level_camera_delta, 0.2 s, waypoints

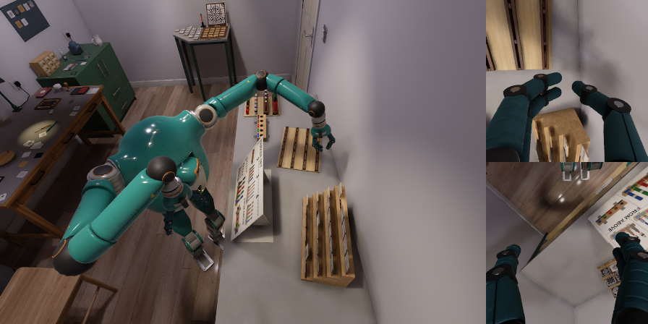R -240 675 368, 0 100 0, 69 0 73, 126, tips 0 -75 146, 12 74 147, -12 74 147. L 333 869 818, 29 95 -7, 93 -30 -20, 13, tips 0 15 145, 12 -15 147, -12 -15 147. Base. Camera 1041, -6 76 65, 100 8 0

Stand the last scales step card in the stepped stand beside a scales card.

R500500500 L508509553500501498501t500501499i500500500m500500500
